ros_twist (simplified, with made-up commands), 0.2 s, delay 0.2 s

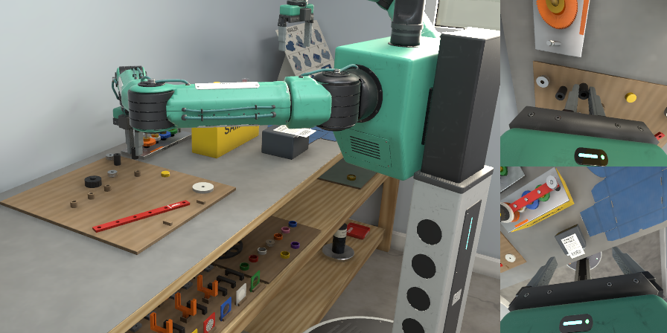R 489 -111 1185, 0 0 -100, 0 -100 0, 110. L 651 390 915, 1 -1 -100, -97 -24 -1, 19. Base. Camera -630 1278 1496, 63 -68 -38, -72 -69 3

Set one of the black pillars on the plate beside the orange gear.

right_twist: {linear: {x: 0.003, y: -0.004, z: -0.002}, angular: {x: 0.00, y: 0.00, z: 0.00}}
right_gripper: {position: 0.110}
left_twist: {linear: {x: 0.166, y: -0.121, z: 0.071}, angular: {x: 0.00, y: 0.00, z: 0.00}}
left_gripper: {position: 0.000}
cmd_vel: {linear: {x: 0.000, y: 0.000}, angular: {z: 0.00}}
